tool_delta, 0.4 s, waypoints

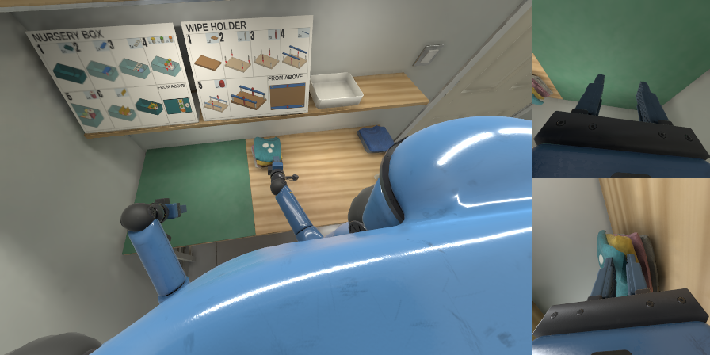R 53 781 545, -1 41 91, 0 91 -41, 21. L -352 665 231, -7 91 40, -99 0 -16, 52. Base. Camera 856, 0 87 49, 100 0 0

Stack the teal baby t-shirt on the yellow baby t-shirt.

R500498502500500500483 L500500500 B500500500
